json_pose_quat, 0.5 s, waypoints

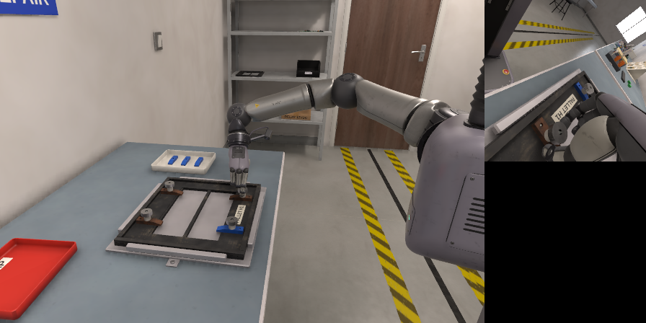R 517 -151 41, 0 -1 -100, -41 91 -1, 19, tips 13 17 104, 12 62 105, 5 36 62, -9 34 55. Base. Camera 178 555 458, 40 -83 -40, -90 -44 0
{"arm": {"position": [0.517, -0.151, 0.041], "rotation": [0.001, -0.207, 0.978, -0.005], "gripper": 0.019, "thumb": [0.013, 0.017, 0.104], "index": [0.012, 0.062, 0.105], "middle": [0.005, 0.036, 0.062], "ring": [-0.009, 0.034, 0.055]}, "base": [0.000, 0.000, 0.000]}

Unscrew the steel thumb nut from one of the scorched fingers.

{"arm": {"position": [0.516, -0.150, 0.043], "rotation": [-0.002, 0.162, 0.987, 0.001], "gripper": 0.020, "thumb": [0.012, 0.018, 0.104]}}
